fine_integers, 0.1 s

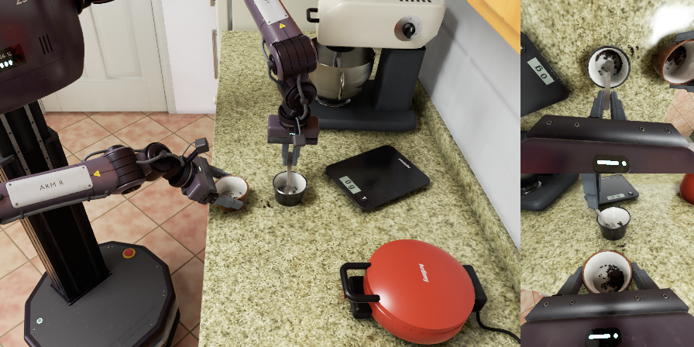R 453 225 35, 43 66 -62, 84 -54 0, 83. L 520 359 81, -6 7 -100, -78 -62 0, 11. Camera 962 -299 762, -46 57 -68, 77 64 2
45318,22526,3466,-21953,-11939,-10703,8292,52026,35901,8146,-27906,13444,1275,1121

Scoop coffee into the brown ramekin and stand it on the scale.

45220,22632,3521,-21941,-11938,-10723,7000,52231,35907,7562,-28303,13813,-359,16
